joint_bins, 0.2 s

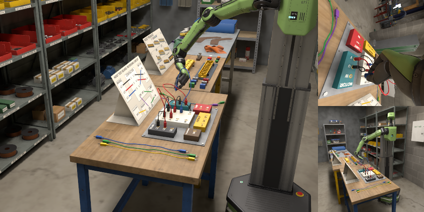R joints -52 57 49 61 -13, 118 -593 934, 55 -31 -77, 46 89 -2, 0, tips 15 36 124, 17 56 125, 7 45 63, -10 44 56. Torso joints 912. Base. Camera 2037 -8 1676, -86 -31 -40, -35 94 1

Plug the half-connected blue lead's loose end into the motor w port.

138 120 126 115 131 0 128 128 128 128 128 128 128 128 128 128 128 128 128 128 128 128
